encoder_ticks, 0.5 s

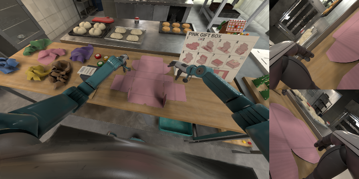R joints 56 30 -56 60 78 -28 -27, 665 -180 38, 28 19 -94, 77 54 34, 96, tips 16 -13 123, 21 106 124, 4 106 125. L joints 44 17 -35 71 4 -45 35, 678 195 38, 34 -1 -94, -94 1 -34, 96, tips 15 12 123, 21 -106 124, 4 -106 125. Torso joints 347. Base. Camera 124 14 540, 54 11 -83, 19 -98 0
2687,2387,1414,2735,2935,1724,1735,96,16,-13,123,21,106,124,4,106,125,2543,2246,1652,2856,2098,1533,2448,96,15,12,123,21,-106,124,4,-106,125,347,0,0,2048

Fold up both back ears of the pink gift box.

2674,2354,1442,2685,3010,1727,1647,96,15,-12,123,21,106,124,4,106,125,2544,2222,1657,2817,2101,1566,2458,96,16,12,123,21,-106,124,4,-106,125,347,0,0,2048
